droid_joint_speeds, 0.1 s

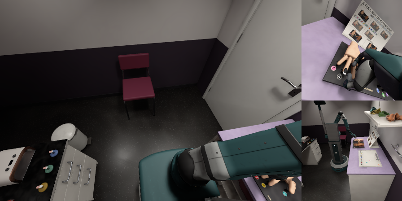R joints 98 28 136 -22 7, 14 -445 70, 7 -4 -100, -24 -97 3, 17, tips 17 25 106, 17 69 108, 6 43 74. Torso joints 656. Base. Head -9 52. Camera 15 162 781, 61 -9 -78, -15 -99 0

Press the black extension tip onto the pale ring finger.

[0.01, -0.02, 0.02, 0.00, -0.01, 0.83, 0.000, 0.000, 0.000, 0.000, 0.000, 0.000, 0.000, 0.000, 0.000, 0.000, 0.000, 0.000, 0.00, 0.00, 0.00]
